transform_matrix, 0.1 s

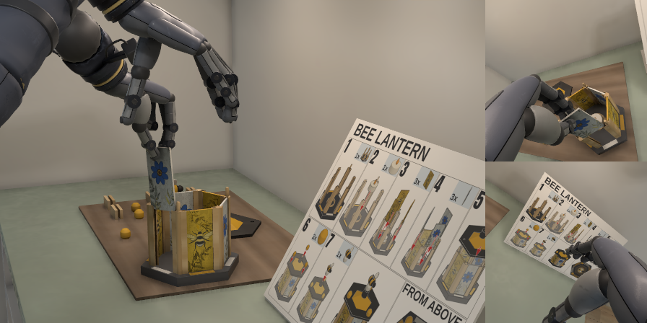R 554 -279 314, 0 0 -100, 100 0 0, 96, tips 15 -12 123, 21 106 124, 4 106 125, -13 107 122, -28 104 102. L 572 -12 213, 13 0 -99, -84 -53 -11, 0, tips 15 -39 123, 23 -53 125, 7 -52 125, -10 -43 56, -22 -42 51. Camera 386 -1223 470, 25 94 -22, 97 -26 -1
right matrix: 0.000 1.000 -0.001 0.554 1.000 0.000 -0.001 -0.279 -0.001 -0.001 -1.000 0.314; gripper: 0.096; thumb: 0.015 -0.012 0.123; index: 0.021 0.106 0.124; middle: 0.004 0.106 0.125; ring: -0.013 0.107 0.122; little: -0.028 0.104 0.102
left matrix: 0.527 -0.840 0.126 0.572 -0.847 -0.532 0.000 -0.012 0.067 -0.107 -0.992 0.213; gripper: 0.000; thumb: 0.015 -0.039 0.123; index: 0.023 -0.053 0.125; middle: 0.007 -0.052 0.125; ring: -0.010 -0.043 0.056; little: -0.022 -0.042 0.051

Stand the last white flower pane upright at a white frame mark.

right matrix: 0.000 1.000 -0.001 0.554 1.000 0.000 0.000 -0.279 0.000 -0.001 -1.000 0.314
left matrix: 0.529 -0.843 0.096 0.575 -0.849 -0.527 0.049 -0.017 0.009 -0.107 -0.994 0.207; thumb: 0.016 -0.047 0.120; index: 0.022 -0.049 0.124; middle: 0.006 -0.047 0.122; little: -0.021 -0.041 0.051
